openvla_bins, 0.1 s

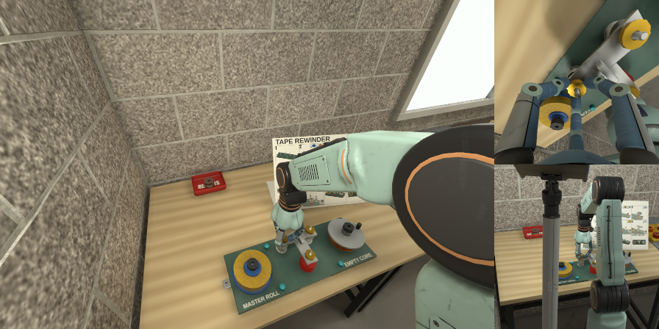R 116 232 618, 0 82 58, 50 50 -71, 27, tips 0 -21 147, 18 11 147, -20 10 147. Base. Camera 619, 0 -81 -58

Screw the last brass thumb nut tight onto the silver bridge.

128 128 128 128 103 110 61 128 128 128 128 128 128 128 128 128 128 128 128
